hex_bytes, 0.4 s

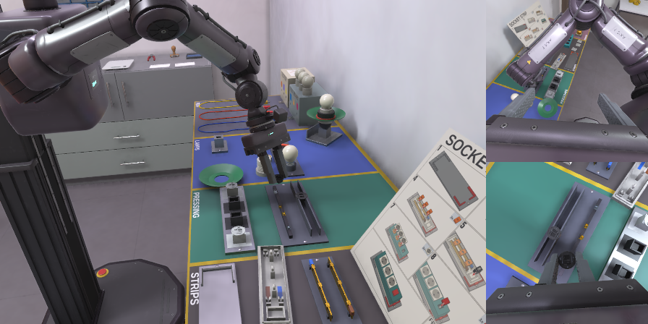R 64 460 756, 27 90 -33, -78 0 -63, 29. L -208 76 916, 27 64 -72, -93 0 -36, 110. Base. Camera 1347, -2 48 88, 100 5 0

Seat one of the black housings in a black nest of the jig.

6D8B90791ACB7EF244C3F806804807800800800000800800800
